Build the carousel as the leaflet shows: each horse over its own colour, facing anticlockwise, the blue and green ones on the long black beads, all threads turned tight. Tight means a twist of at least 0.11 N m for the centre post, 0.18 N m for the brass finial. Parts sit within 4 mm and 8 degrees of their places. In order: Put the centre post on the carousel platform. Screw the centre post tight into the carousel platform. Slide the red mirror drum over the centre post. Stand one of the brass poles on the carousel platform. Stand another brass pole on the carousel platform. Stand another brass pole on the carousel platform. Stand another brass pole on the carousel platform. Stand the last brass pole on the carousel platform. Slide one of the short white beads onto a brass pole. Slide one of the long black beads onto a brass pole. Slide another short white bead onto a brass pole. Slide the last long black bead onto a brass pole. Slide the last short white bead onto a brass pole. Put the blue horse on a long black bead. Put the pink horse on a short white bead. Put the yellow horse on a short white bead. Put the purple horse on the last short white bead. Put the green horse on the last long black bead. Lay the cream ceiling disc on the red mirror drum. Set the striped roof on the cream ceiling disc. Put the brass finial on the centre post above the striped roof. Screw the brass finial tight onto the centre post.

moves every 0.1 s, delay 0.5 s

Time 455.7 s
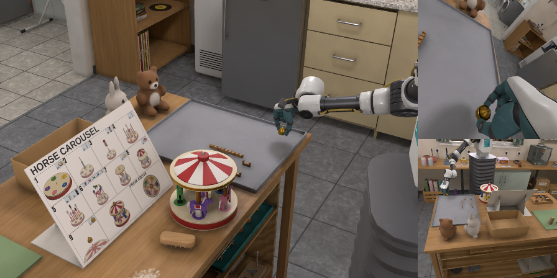C533 R562752660500600500444500583013t515526624i515565625m507544566r490540559l479540553e637684590

R476482468500480500500r500502499l500501499
R476482467500479500500
R475482467500479500500
R475482467499479500500
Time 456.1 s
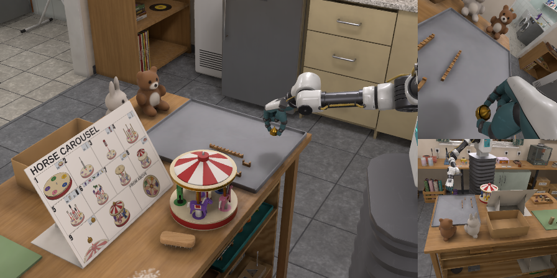C533 R553745648500600501424500565014t515526624i515565625m507544563r490542557l478541552e641681592

R475482467499480500500
R476483467500480500500
R476482467500480500500
R476482468500480500500
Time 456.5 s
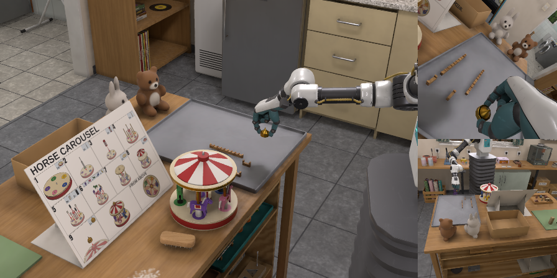C533 R544739635500600500409500541014t515526624i515565625m507545563r490543556l478542551e639680592

R476482468500480500500
R476483467500480500500
R476483467499479500500
R476482467499479500500
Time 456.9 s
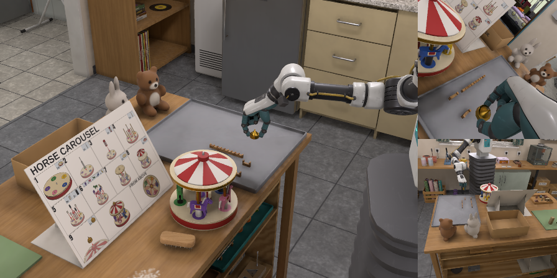C533 R534732622500600500401500514014t515526624i515565625m507545563r490544556l478542551e634683591

R476482468500480500500
R477482468500480500500
R477482467500480500500
R477482467500480500500
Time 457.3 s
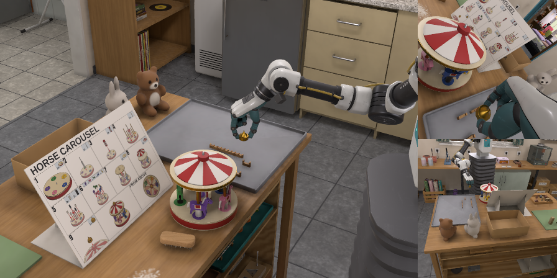C533 R524726610500600500401500486014t515526624i515565625m507545563r490544556l478542551e623687587

R476482467500480500500
R476482467500480500500
R477482468500480500500
R477482468500480500500
